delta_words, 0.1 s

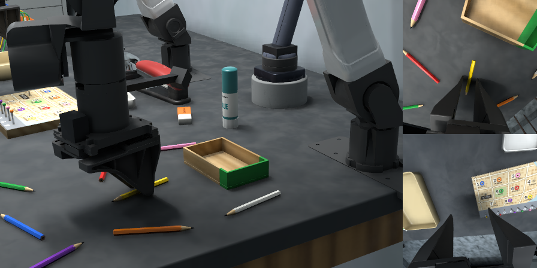R -360 213 1108, 1 100 5, 51 4 -86, 75. L -86 318 677, 0 100 1, 67 1 -74, 28. Camera 1131, -1 35 94, 100 3 0

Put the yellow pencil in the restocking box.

L left 2 near 1 tipleft 1 close 2
